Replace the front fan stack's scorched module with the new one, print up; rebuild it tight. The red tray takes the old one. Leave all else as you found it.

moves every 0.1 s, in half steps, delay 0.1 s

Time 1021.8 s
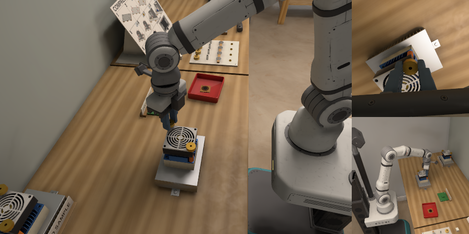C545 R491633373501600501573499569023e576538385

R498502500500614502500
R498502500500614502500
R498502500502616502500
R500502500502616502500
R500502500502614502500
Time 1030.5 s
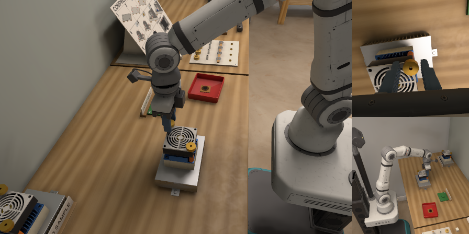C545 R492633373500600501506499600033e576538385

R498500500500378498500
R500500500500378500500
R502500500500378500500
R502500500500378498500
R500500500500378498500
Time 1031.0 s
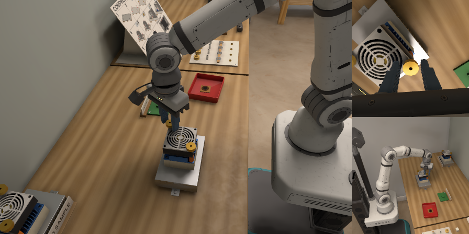C545 R492633373500600501417499555033e576538385

R498500500500378498500
R500500500500378500500
R500500500500378498500
R500498500500380498500
R500498500500380498500
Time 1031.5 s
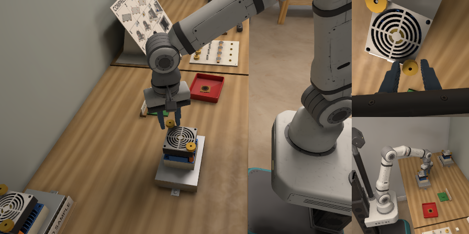C545 R491633373500600501410501456033e576538385

R500500500498378500500
R502500500498378500500
R500500500500386500485
R500500500500430500500
R500500500500486500500
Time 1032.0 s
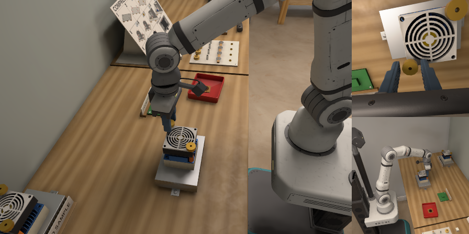C545 R491633373500600501479501402030e576538385

R500500500500550500500
R500500500500594500500
R500500500500618500500
R500500500500622502500
R500500500500622502500
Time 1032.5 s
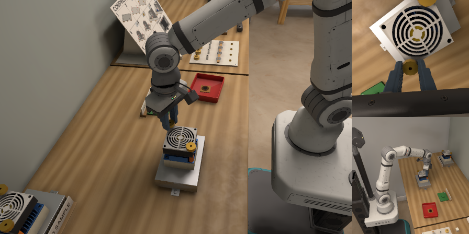C545 R491633373500600501421501439023e576538385

R500500500500622502500
R500500500500622500500
R500500500500622500500
R500500500500622502500
R500500500502622502500
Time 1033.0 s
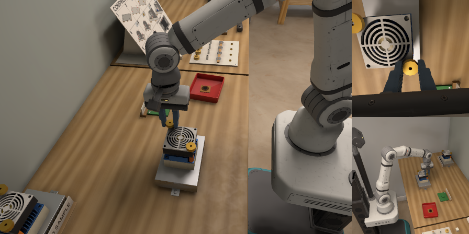C545 R491633373500600501407500538023e576538386

R500500500502622502500
R500500500500622500500
R500500500500622502500
R500500500500622502500
R500500500500622502500
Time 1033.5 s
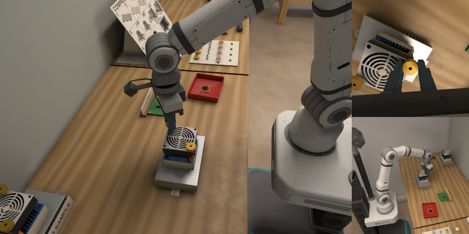C545 R491633373500600501476499597023e576538385

R500500500500620500500
R500500500500620502500
R500500500500622502500
R500500500500622502500
R500500500500622502500
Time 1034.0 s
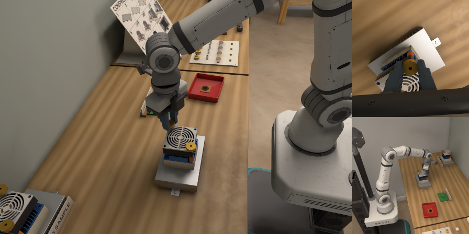C545 R491633373500600501579499561023e576538385

R500500500500622502500
R500500500500622502500
R500500500500622502500
R500500500500622502500
R500500500502622502500
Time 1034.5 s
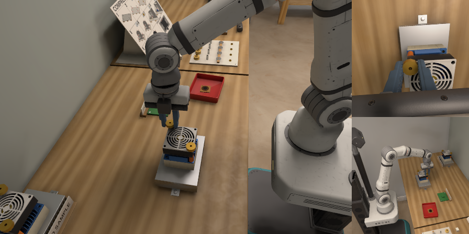C545 R491633373501600501593500462023e576538385

R500500500502614502500
R500500500500576502500
hold
R500500500500506500500
hold
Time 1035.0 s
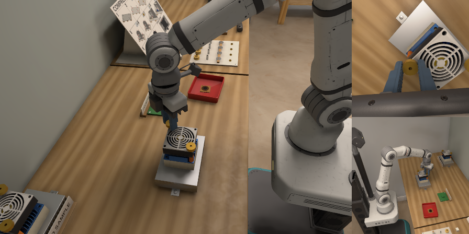C545 R491633373500600501559500420023e576538385

hold
R500500500500494500510
R500500500500482500500
R500500500500444500500
R500500500500406500500
R500498500500384498500
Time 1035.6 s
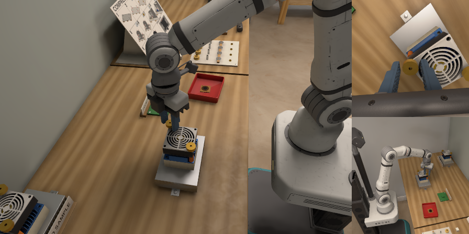C545 R491633373500600501577500437033e576538385

R500498500500378498500
R500500500500378498500
R500500500500378500500
R500500500500378500500
R500500500500378500500
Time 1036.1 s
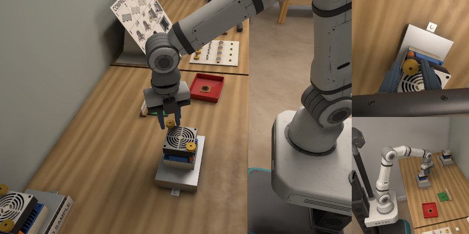C545 R491633373500600501589500545033e576538385

R500500500500378498500
R500500500500380498500
R500500500500380498500
R500500500500378498500
R500498500500378498500
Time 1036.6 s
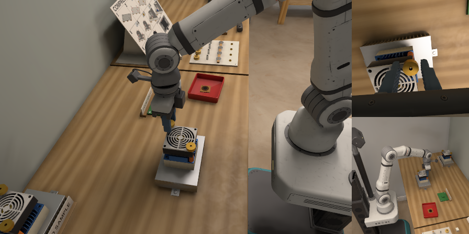C545 R491633373500600501506499600033e576538385

R500498500500378500500
R502500500500378500500
R502500500500378498500
R500500500500378498500
R498500500500378498500
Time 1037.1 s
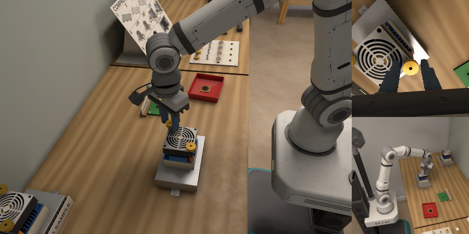C545 R491633373500600501423500564033e576538385

R500500500500378500500
R500500500500380500500
R502500500500380498500
R500498500500378498500
R500500500500378498500
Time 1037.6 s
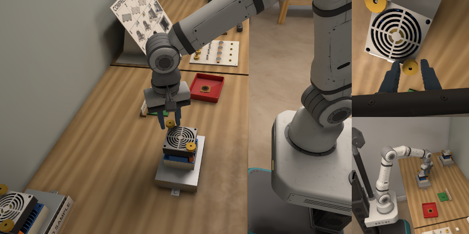C545 R491633373500600501406501465033e576538385

R500500500500378500500
R500500500500378500500
R500498500500386498485
R500498500500430498500
R500500500500486500500
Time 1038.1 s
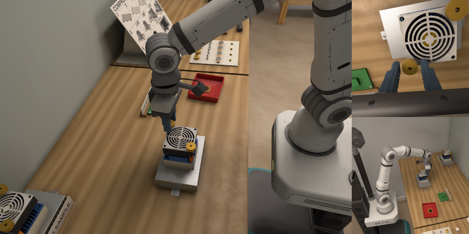C545 R491633373500600502482502402025e576538385

R500500500500550502500
R500500500500594502500
R500500500500618502500
R500500500500622502500
R500500500500622502500
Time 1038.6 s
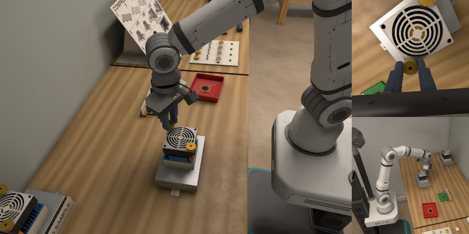C545 R491633373500600501428501431023e576538385

R500500500500622502500
R500500500500622502500
R500500500500622502500
R500500500500622502500
R500500500500622502500
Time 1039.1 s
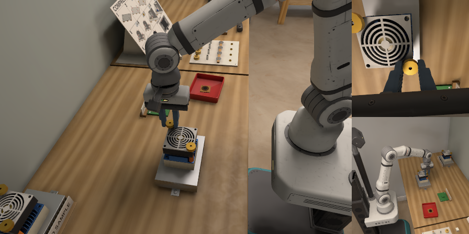C545 R491633373501600501404500528023e576538385

R500500500500622502500
R500500500500622502500
R500500500502622502500
R500500500502622502500
R500500500502622502500
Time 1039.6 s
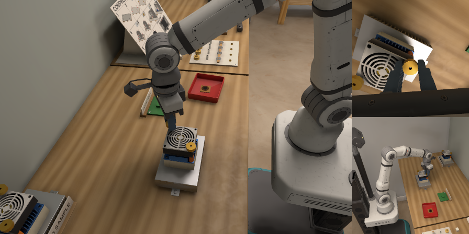C545 R491633373500600501486499599023e576538385

R500500500500622502500
R500500500500624502500
R500500500500624502500
R500500500500622502500
R500500500500622502500
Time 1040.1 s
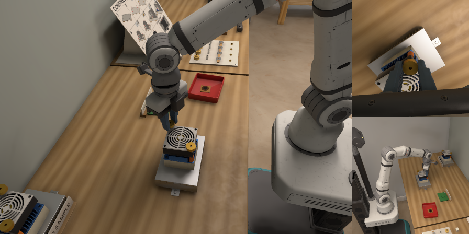C545 R491633373500600501579499562023e576538385

R500500500500622502500
R500500500500622502500
R500500500500622502500
R500500500500624502500
R500500500500624502500
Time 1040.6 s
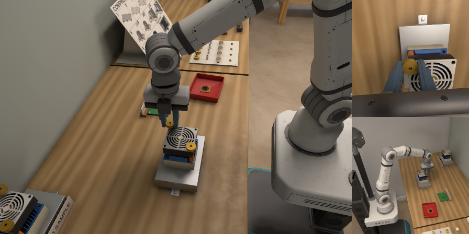C545 R491633373500600501596500473023e576538385

R500500500500616502500
R500500500500576502500
R500500500502532500500
hold
R500500500500502500500
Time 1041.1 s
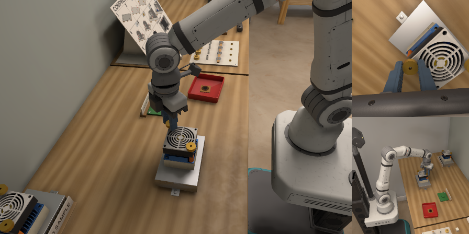C545 R491633373500600501560501420023e576538385

hold
hold
R500500500500494500510
R500500500500482500500
R500500500500448500500
R500500500500414500500
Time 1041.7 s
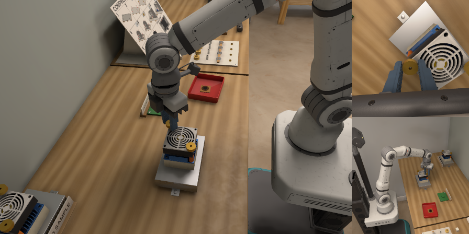C545 R491633373500600501571501430033e576538385

R500500500500392498500
R500500500500388498500
R500500500500388498500
R500500500500388500500
R500498500500388500500
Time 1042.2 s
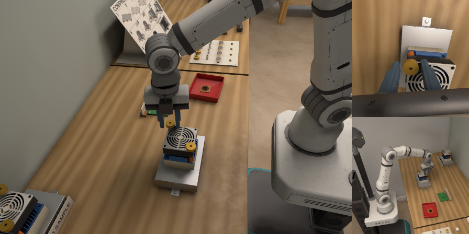C545 R491633373500600501600500507033e576538385

R500500500500388498500
R500500500500388498500
R500500500500386498500
R502498500498386500500
R502498500500388498500
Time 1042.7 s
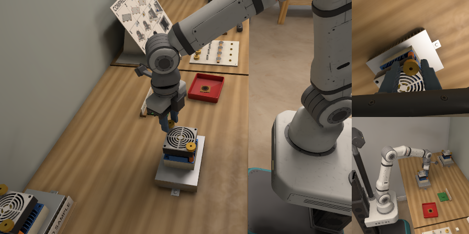C545 R491633373500600501542499591033e576538385

R500500500500388498500
R498500500500388498500
R500500500500388500500
R502500500500388500500
R502500500500386500500
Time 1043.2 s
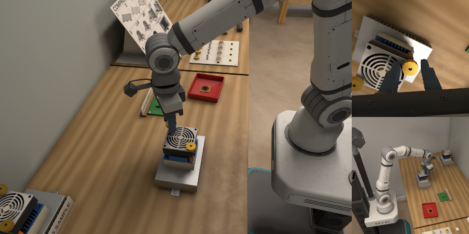C545 R491633373500600501449499586033e576538385

R500500500500386498500
R500500500500388498500
R500500500500388498500
R500500500500388500500
R500498500500386500500
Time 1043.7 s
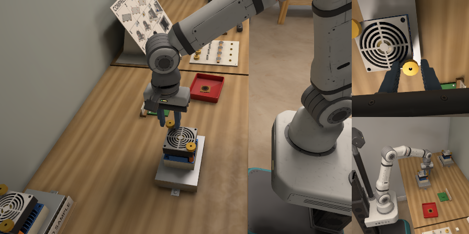C545 R491633373500600501401500516033e576538385

R500498500500386500500
R500500500500396498467
R500500500500438498500
R500500500500488500500
R500500500500546502500
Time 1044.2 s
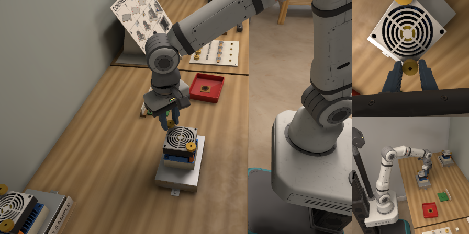C545 R491633373501600501418501443024e576538385

R500500500500586502500
R500500500500610502500
R500500500500614502500
R500500500500614502500
R500500500500614502500
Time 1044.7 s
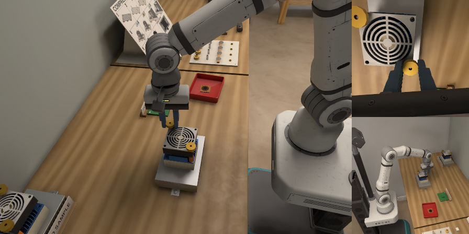C545 R491633373500600501403500526023e576538385

R500500500500614502500
R500500500502614500500
R500500500502616500500
R500500500502612500500
R500500500500586502500
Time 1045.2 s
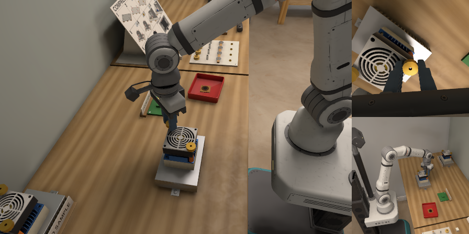C545 R491633373501600501466500594023e576538385

R500500500500560502500
R500500500500544500500
R500500500500540500500
R500500500500540500500
R500500500500540500500
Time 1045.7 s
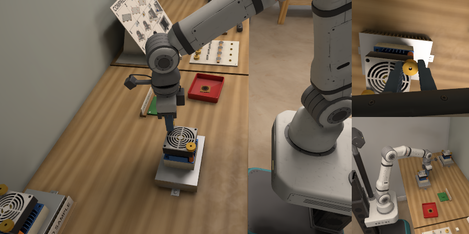C545 R491633373500600501506499600023e576538385

R500500500500540500500
R500500500502540500500
R500500500502540500500
R500500500500540500500
R500500500500542500500
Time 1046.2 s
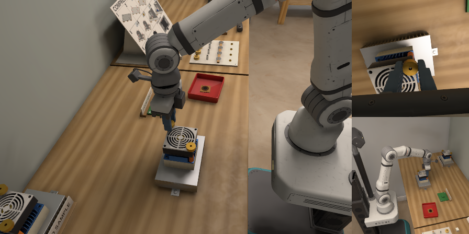C545 R491633373501600501537499593023e576538385

R500500500500542502500
R500500500500540502500
R500500500500540500500
R500500500500540500500
R500500500500540500500
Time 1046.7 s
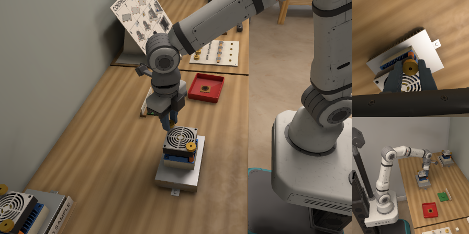C545 R491633373500600501565499576024e576538385

R500500498500540500500
R500500500500544500500
R500500500500568500500
R500500500500594502500
R500500500500610502500
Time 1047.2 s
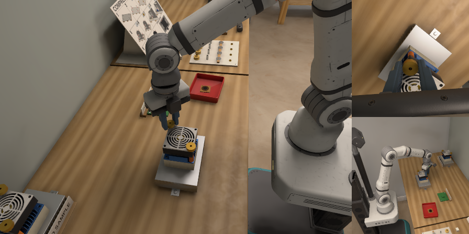C545 R491633373500600501594500534023e576538385

R500500500500612500500
R500500500500616500500
R500500500500612500500
R500500500500490500500
R500500500500448500500
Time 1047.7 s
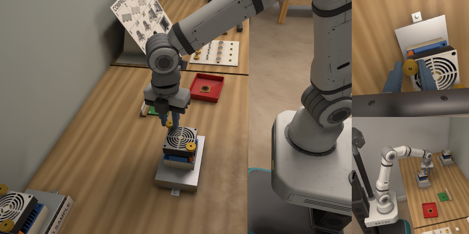C545 R491633373501600501594500465024e576538385

hold
hold
hold
R500500500500500500511
hold
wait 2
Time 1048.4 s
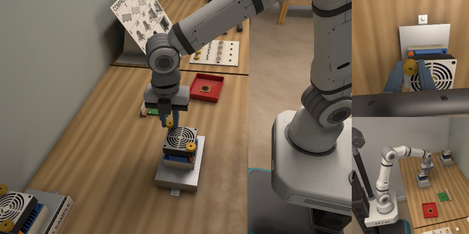C545 R491633373500600501599500483023e576538385

R500498500
R500482500
R500464500500500500540
R505448497500494500540
R512444492500482500540
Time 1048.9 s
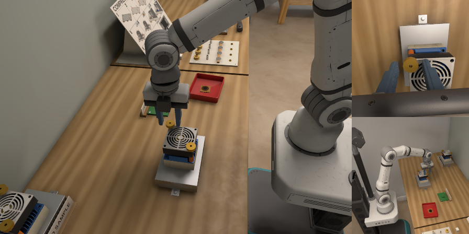C545 R491629373500600501599500483047e578537386

R524448483500456500540
R536456475500430500539
R543464468500414498500
R548466465500410498500
R548468465500408498500
